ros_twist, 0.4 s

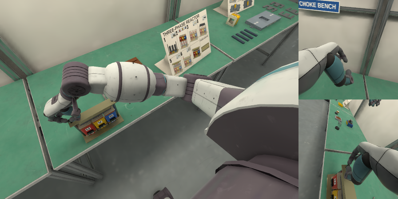R 540 79 939, 0 0 -100, 50 86 0, 0, tips 24 43 133, 28 72 136, 9 55 79. L 758 480 1145, 52 -52 -67, -84 -43 -32, 18, tips 24 -31 134, 25 -86 135, 8 -54 93. Base. Camera 128 -41 1500, 45 -32 -83, -58 -82 0

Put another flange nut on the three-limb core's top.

right_twist: {linear: {x: -0.001, y: -0.001, z: -0.005}, angular: {x: 0.00, y: 0.00, z: 0.00}}
right_gripper: {position: 0.000}
right_thumb: {thumb_x: 0.000, thumb_y: 0.000, thumb_z: 0.000}
right_index: {index_x: 0.000, index_y: 0.000, index_z: 0.000}
right_middle: {middle_x: 0.000, middle_y: 0.002, middle_z: -0.002}
left_twist: {linear: {x: 0.000, y: 0.000, z: 0.000}, angular: {x: 0.00, y: 0.00, z: 0.00}}
left_gripper: {position: 0.018}
left_thumb: {thumb_x: 0.000, thumb_y: 0.000, thumb_z: 0.000}
left_index: {index_x: 0.000, index_y: 0.000, index_z: 0.000}
left_middle: {middle_x: 0.000, middle_y: 0.000, middle_z: 0.000}
cmd_vel: {linear: {x: 0.000, y: 0.000}, angular: {z: 0.000}}
